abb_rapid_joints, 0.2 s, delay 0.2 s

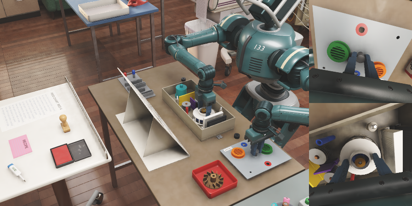R joints 84 16 -92 110 -97 89 97, 349 6 63, 0 0 -100, 4 100 0, 62. L joints 71 85 -86 137 -102 81 -36, 288 312 40, 0 0 -100, 100 1 0, 21. Torso joints 387. Base. Camera 1047 1027 1008, -32 -74 -59, -90 43 -4
T_ROB_R: MoveAbsJ [83.9,15.6,-91.6,110.0,-96.7,89.2,96.7], vmax, fine, tool0;
T_ROB_R: g_MoveTo 61.8;
T_ROB_L: MoveAbsJ [71.1,85.1,-86.1,137.3,-102.2,81.3,-36.3], vmax, fine, tool0;
T_ROB_L: g_MoveTo 20.8;
Set_torso [386.9];
Set_base [0.0,0.0,0.0];

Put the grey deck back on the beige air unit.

T_ROB_R: MoveAbsJ [85.8,16.1,-89.5,111.0,-94.1,91.0,97.0], vmax, fine, tool0;
T_ROB_L: MoveAbsJ [74.5,84.8,-82.3,138.5,-96.8,86.1,-41.4], vmax, fine, tool0;
T_ROB_L: g_MoveTo 0.0;
Set_base [0.0,0.1,0.0];
